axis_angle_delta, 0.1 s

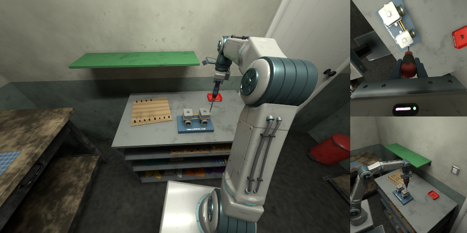R 594 8 299, 0 -2 -100, 97 -24 0, 31. Camera 3 161 671, 69 9 -72, 13 -99 0

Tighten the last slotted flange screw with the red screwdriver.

position: 0.0 0.0 0.1; rotation: 0.00 0.02 1.00 28.6; gripper: 2.3
